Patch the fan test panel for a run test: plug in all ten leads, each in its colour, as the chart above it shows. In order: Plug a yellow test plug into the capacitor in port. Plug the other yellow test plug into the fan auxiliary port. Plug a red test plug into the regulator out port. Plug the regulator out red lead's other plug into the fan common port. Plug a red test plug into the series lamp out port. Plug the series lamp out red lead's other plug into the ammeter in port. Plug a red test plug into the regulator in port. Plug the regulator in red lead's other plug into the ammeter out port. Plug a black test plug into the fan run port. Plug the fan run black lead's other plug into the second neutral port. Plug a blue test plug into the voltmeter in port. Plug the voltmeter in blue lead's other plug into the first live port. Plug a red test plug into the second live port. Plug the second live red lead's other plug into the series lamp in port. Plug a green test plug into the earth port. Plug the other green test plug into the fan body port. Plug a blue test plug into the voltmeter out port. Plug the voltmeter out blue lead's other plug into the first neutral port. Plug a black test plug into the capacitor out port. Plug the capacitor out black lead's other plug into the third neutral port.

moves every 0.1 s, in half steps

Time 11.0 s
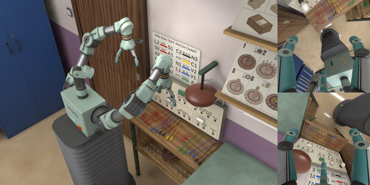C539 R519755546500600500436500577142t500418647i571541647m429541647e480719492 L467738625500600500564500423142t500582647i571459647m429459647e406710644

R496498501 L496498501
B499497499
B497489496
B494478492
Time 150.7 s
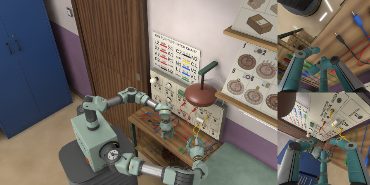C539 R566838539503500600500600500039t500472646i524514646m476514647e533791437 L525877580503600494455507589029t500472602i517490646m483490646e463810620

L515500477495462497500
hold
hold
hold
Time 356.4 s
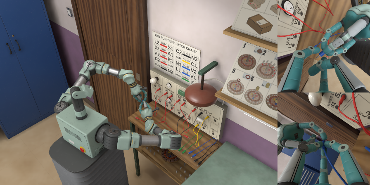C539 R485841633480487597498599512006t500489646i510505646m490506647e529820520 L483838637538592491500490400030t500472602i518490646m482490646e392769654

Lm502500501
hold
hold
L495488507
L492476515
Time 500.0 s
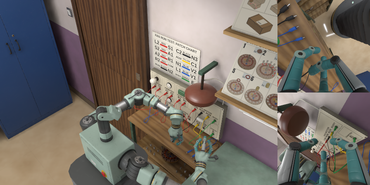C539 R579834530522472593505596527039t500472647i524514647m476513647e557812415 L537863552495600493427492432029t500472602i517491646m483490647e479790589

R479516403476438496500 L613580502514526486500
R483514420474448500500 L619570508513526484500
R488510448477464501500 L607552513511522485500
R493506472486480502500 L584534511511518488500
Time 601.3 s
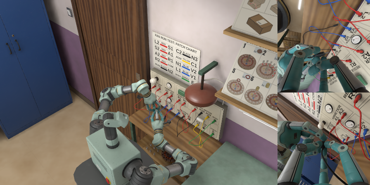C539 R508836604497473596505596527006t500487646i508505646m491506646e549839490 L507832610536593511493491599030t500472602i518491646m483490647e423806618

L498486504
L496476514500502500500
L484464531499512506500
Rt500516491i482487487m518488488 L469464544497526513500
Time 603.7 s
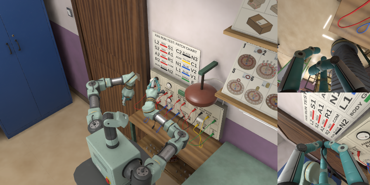C539 R508782625520473594505596527006t500487646i508505646m491505646e538810514 L450846642475597498596525507029t500472602i517490646m483490647e400788617

R523420494
R527422480506500498500
R533424465504502499500
R540434454504504499500
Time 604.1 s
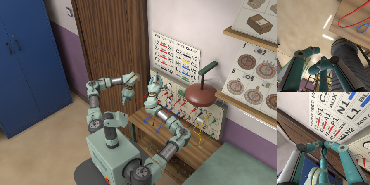C539 R512771623520470593506595529006t500487646i508505646m491505646e541803513 L450846642475597498596525507029t500472603i517490646m483490647e400788617

R546448443503508500500e540472467
R554464437502510499500
R559480433502514499500
R562490433500516500500
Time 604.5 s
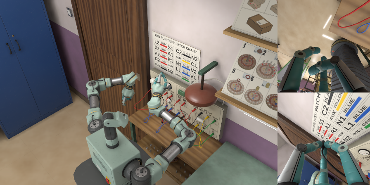C539 R520766614524469592508595530006t500487646i508505646m491505646e548800507 L450846642475597498596525507029t500472602i517490646m483490647e400788617

R547494448
hold
hold
hold
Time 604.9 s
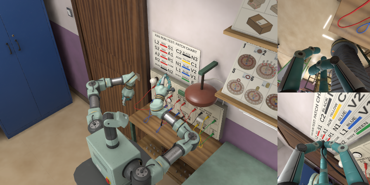C539 R525766609528469591509595529006t500487646i508505646m491505646e552801503 L450846642475597498596525507029t500472602i517490646m483490647e400788617

hold
hold
Rt500517490m517487488
Ri483487488
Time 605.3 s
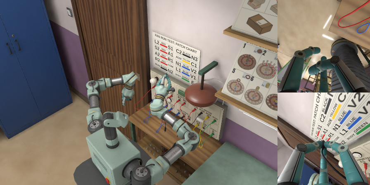C539 R525766609528469591509595529006t500487646i508505646m491505646e552801503 L450846642475597498596525508029t500472603i517490646m483490647e400788617

R501498494 L499494496
hold
hold
hold
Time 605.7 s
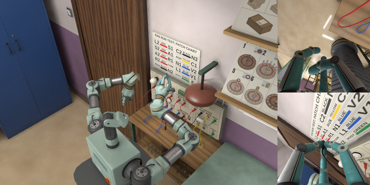C539 R525766609528469591509595529006t500487646i508505646m491505646e552801503 L450846642475597498596525507029t500472602i517490646m483490647e400788617

L500496497
hold
hold
R508498485500504500500
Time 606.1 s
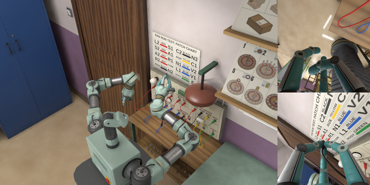C539 R525766609528469591509595529006t500487646i508505646m491505646e552801503 L450846642475597498596525507029t500472603i517490646m483490647e400788617

R526500468500508500500
R535508458500512500500
R537516457500516500500
R532528463498516501500
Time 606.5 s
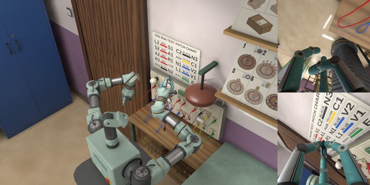C539 R530768604534470589511595529006t500487646i508505646m491505646e554803500 L450846642475597498596525508029t500472602i517490646m483490647e400788617

R523536471498516501500
R516540476497516503500
R515542477496516501500
R514550470494520499500
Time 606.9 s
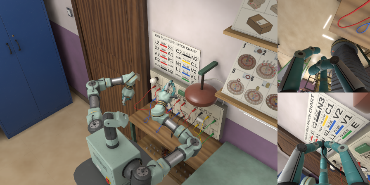C539 R533774601541471587512596526006t500487646i508505646m491505646e554809499 L450846642475597498596525507029t500472603i517490646m483490647e400788617

R518562459491524495500
R523582440483528488500
R530602420473532483500e512560464
R535618404464534478500e518568449
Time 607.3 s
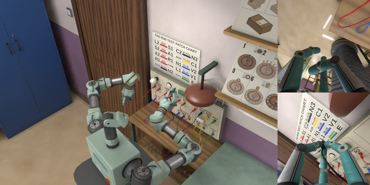C539 R537787592551476582521597515006t500487646i508505646m491505646e554817497 L450846642475597498596525507029t500472602i517490646m483490647e400788617

R537628394458534475500t500518489i481487486m518486487
R539632390457534473500t500520488i479485484m520485485
R539634387456532472500t500522486i476484481m523484482
R537636388454528473500t500523486i475483480m524483481
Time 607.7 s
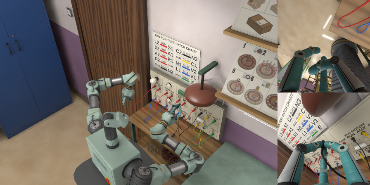C539 R543807577562486577534593489005t500487646i508505646m491505646e557828487 L450846642475597498596525507029t500472602i517490646m483490647e400788617

R539638390454524473500t500523485
R540642402454520473500i476483480
R542648419454516470500e519534417
R544656440454512470500t500520488i479485484m520485484e516520432
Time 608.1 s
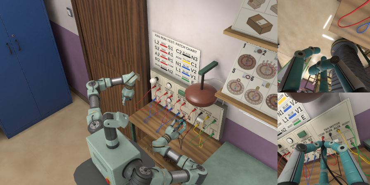C539 R549829563568494573545582465005t500487645i508505646m491505646e560838473 L450846642475597498596525508029t500472603i517490646m483490647e400788617

R545664460454510470500t500516490i484487488m516487488e510514450
R547664479456508469500t500517490e506510469
R550660492460504471500e500506487
R556638508465502474500t500515492i480489486m519489487
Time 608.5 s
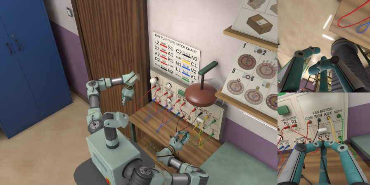C539 R557853560571498571555564447006t500487646i508504646m491505646e561840467 L450846642475597498596525507029t500472602i517490646m483490647e400788617

R564608524475500482500
R571572545484500487500t500517490i478487483m522488484
R578544560t500520489i476486481m524486482
R580526569t500522487i473484478m526485479
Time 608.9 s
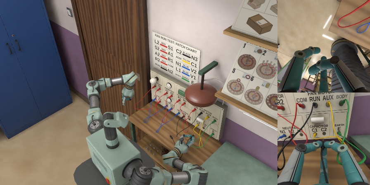C539 R567866566571499571559555441005t500487645i508505646m491506646e561838470 L450846642475597498596525507029t500472603i517490646m483490647e400788617

R579516570
R571510561
R555504548e495472541
R538500531
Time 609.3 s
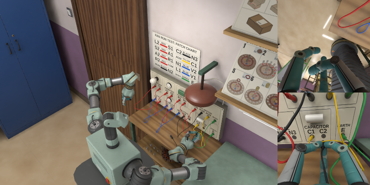C539 R577868576571499571560555441005t500487645i507505646m491506646e560834477 L450846642475597498596525507029t500472602i517490646m483490647e400788617

Rt500518490i477486482m523486483
Rt500515492i481488486m519489487
hold
R499498498
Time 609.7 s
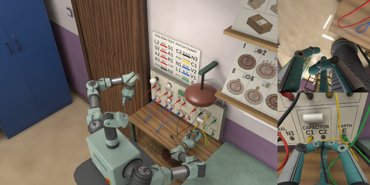C539 R579868577571499571559555441006t500487646i508505646m491506646e560832479 L450846642475597498596525507029t500472603i517490646m483490647e400788617

hold
hold
hold
hold
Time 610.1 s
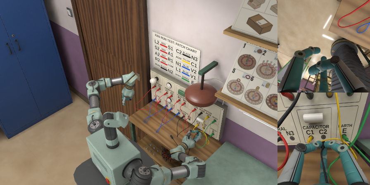C539 R579868577571499571559555441006t500487646i508505646m491506646e560832479 L450846642475597498596525508029t500472602i517490646m483490647e400788617

R497498500
hold
hold
R499498498
hold
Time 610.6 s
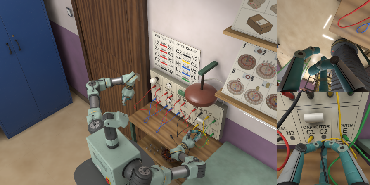C539 R579868578571499571559555441006t500487646i508505646m491506646e559833479 L450846642475597498596525507029t500472602i517490646m483490647e400788617

hold
hold
R505498503500498500500
R512496508
R520496515
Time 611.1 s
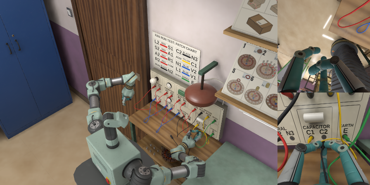C539 R580868579570499571560555442006t500487646i508505646m491506646e559832480 L450846642475597498596525507029t500472603i517490646m483490647e400788617

R525496518
R527496520498500501500
R525496521
R524496519
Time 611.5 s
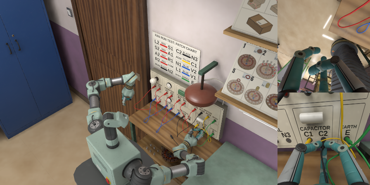C539 R584868582570500571560555441006t500487646i508505646m491506646e559831482 L450846642475597498596525507029t500472602i517490646m483490647e400788617

R521496519
R520496517
R522496518t500517491i478487484m521487485
R519498513t500520489i476486481m524486482
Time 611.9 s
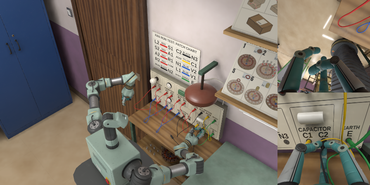C539 R585868584570500571560555441005t500487646i507505645m491505645e558830484 L450845642475597498596525508029t500472602i517490646m483490647e400788617

R519496513t500522487i474484478m526484479
hold
Ri474485479
hold
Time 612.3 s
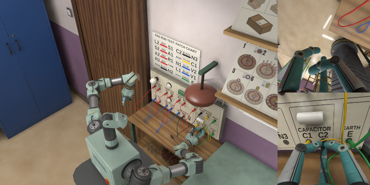C539 R585868584570500572560555441005t500487645i507505645m492505645e558830484 L450845642475597498596525507029t500472603i517490646m483490647e400788617

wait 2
R508496504
R502496496
R500496497
R500496497
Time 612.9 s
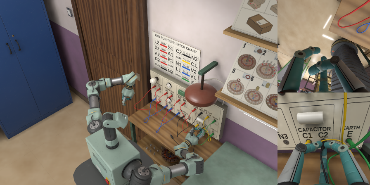C539 R585868584570500571560555441005t500487645i507505645m492506645e558830484 L450846642475597498596525507029t500472602i517490646m483490647e400788617

hold
hold
hold
hold
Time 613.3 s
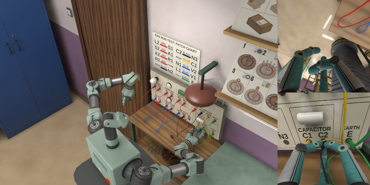C539 R585868584570500571560555441005t500487645i507505645m492506645e558830484 L450846642475597498596525508029t500472602i517490646m483490647e400788617

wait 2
R503496497
hold
R504496499
R508496501
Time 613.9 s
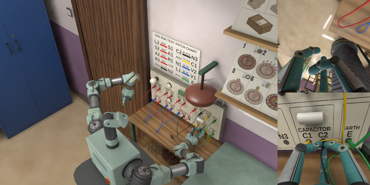C539 R585868584570500571560555441005t500487645i507505645m492506645e558830483 L450846642475597498596525507029t500472603i517490646m483490647e400788617

R512496505
R516494510
R519496510
R520496512
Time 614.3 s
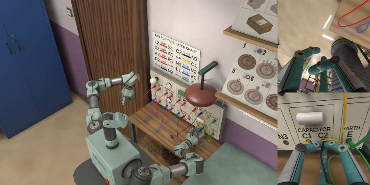C539 R586868584570500572560555441005t500487645i507505645m492506645e558830484 L450845642475597498596525508029t500472602i517490646m483490647e400788617

hold
R514496507
hold
hold
hold
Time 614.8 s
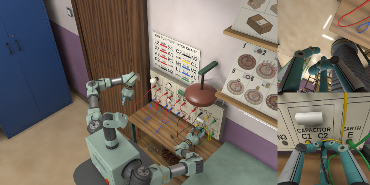C539 R586868585570500572560555441005t500487645i507505645m492506645e558830484 L450845642475597498596525507029t500472602i517490646m483490647e400788617

R507496502
R503496497
R501496494
R498496494
hold
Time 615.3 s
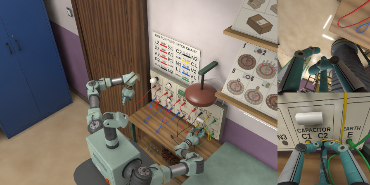C539 R586868584570500572560555441005t500487645i507505645m492506645e558830484 L450846643475597498596526507029t500472603i517490646m483490647e400788617

hold
R499496496
hold
Rt500516492i480488486m520488486
Rt500515492i481488487m518489487
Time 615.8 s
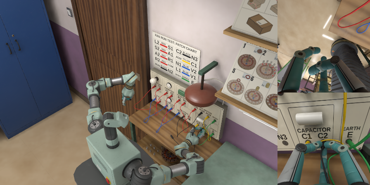C539 R586868584570500571560555441005t500487646i507505645m492506645e558830484 L450846642475597498596525508029t500472603i517490646m483490647e400788617

hold
hold
R501496494
hold
hold
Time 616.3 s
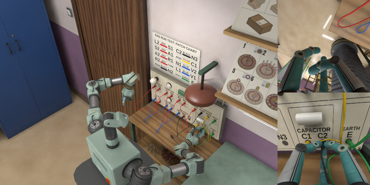C539 R586868584570500571560555441006t500486646i508505646m491506646e558830483 L450846642475597498596525507029t500472602i517490646m483490647e400788617

hold
hold
Rt500515492m518489487 L514500486500506497500
R500496497t500508495i489493492m511493492 L534504472501514494500
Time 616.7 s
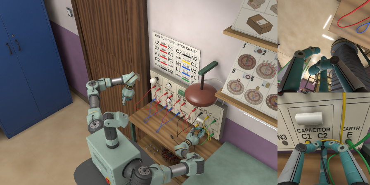C539 R586868584570500571560555441006t500486646i508505646m491506646e558830483 L451846642475597498597525507029t500472603i517490646m483490647e400788617

Rt500496499i504502498m496502498 L569512448498530488500
R502496499t500487501i515509501m486508501 L601518427499542483500
Rt500486501i517510501m485509501 L628522410498552478500
R499496496t500488501m488507502 L642526398495558475500
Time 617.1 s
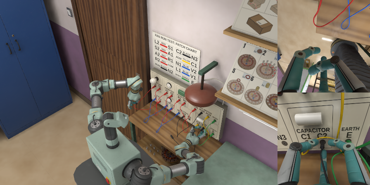C539 R587868584570500571560555441034t500473646i521512646m479512646e558830483 L466849632483598502598517486029t500472602i517490646m483490647e405790618

R492496491t500496501i506503501m495503501e501494502 L649528395494562474500
R483494483t500499500 L651530393491562474500
R463492465 L652530392490564475500
R445490447 L652530392488564476500
